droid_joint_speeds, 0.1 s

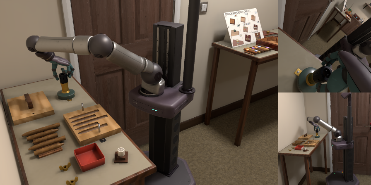R joints 15 54 -67 67 17 106 121, 320 -394 118, -1 -2 -100, -95 31 1, 49, tips 15 15 124, 24 79 125, 7 78 126, -10 40 66, -21 39 60. Torso joints 609. Base. Camera 1079 676 674, -71 -53 -47, -59 80 -1

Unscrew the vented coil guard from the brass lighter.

[0.00, 0.00, 0.00, 0.00, 0.00, 0.00, 0.00, 0.49, 0.000, 0.000, 0.000, 0.000, 0.000, 0.000, 0.000, 0.000, 0.000, 0.000, 0.000, 0.000, 0.000, 0.000, 0.000, 0.000, 0.000, 0.000, 0.00]
